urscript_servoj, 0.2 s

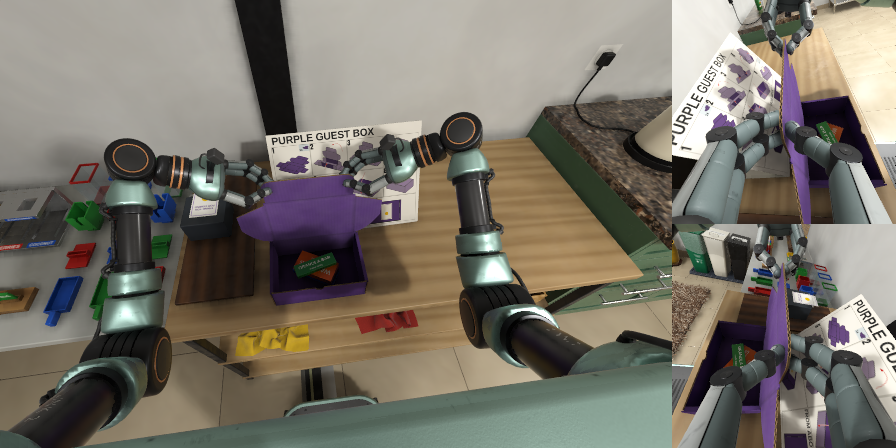R joints 28 9 93 68 -98 13, 567 -91 1080, 14 85 -51, 96 1 27, 0, tips 0 -6 145, 12 11 147, -12 7 146. L joints 27 9 94 68 -97 14, 566 91 1079, 15 -85 -51, -96 -1 -27, 0, tips 0 8 144, 12 -9 146, -12 -5 146. Torso joints 780. Base. Head -7 54. Camera 130 -8 1532, 58 -7 -81, -12 -99 0
servoj([0.4868, 0.1599, 1.6278, 1.1930, -1.7074, 0.2276]) # right
rq_move(255) # right
set_thumb([0.000, -0.006, 0.145]) # right
set_index([0.012, 0.011, 0.147]) # right
set_middle([-0.012, 0.007, 0.146]) # right
servoj([0.4758, 0.1570, 1.6454, 1.1840, -1.6983, 0.2441]) # left
rq_move(255) # left
set_thumb([0.000, 0.008, 0.144]) # left
set_index([0.012, -0.009, 0.146]) # left
set_middle([-0.012, -0.005, 0.146]) # left
set_torso([0.780])
set_base([0.000, 0.000, 0.0000])
set_head([-0.1213, 0.9424])

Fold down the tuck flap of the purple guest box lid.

servoj([0.3123, 0.1999, 1.8024, 1.2021, -1.5335, 0.0073]) # right
set_thumb([0.000, 0.010, 0.137]) # right
set_index([0.012, -0.004, 0.140]) # right
set_middle([-0.012, -0.005, 0.141]) # right
servoj([0.3002, 0.1840, 1.8148, 1.1882, -1.5209, 0.0180]) # left
set_thumb([0.000, -0.006, 0.137]) # left
set_index([0.012, 0.003, 0.141]) # left
set_middle([-0.012, 0.008, 0.140]) # left
set_base([0.000, 0.000, -0.0003])
